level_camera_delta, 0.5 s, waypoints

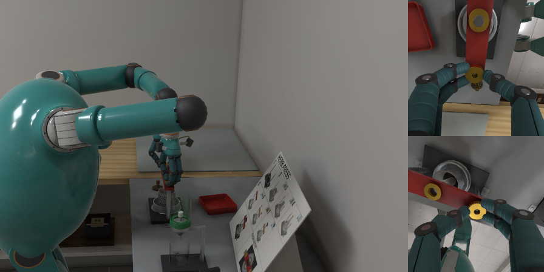R -81 702 1635, 1 100 0, 55 0 -84, 16, tips 0 -17 144, 12 15 146, -12 16 146. L -104 703 1775, 0 100 0, -98 0 -17, 18, tips 0 18 145, 12 -17 146, -12 -17 146. Base. Camera 1655, 1 32 95, 100 -5 0

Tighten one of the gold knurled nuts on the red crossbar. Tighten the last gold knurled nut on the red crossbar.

R499499498500500500485t500521490i500482492m500480492 L500500501500619501485t500477489i500517493m500518492 B500500500
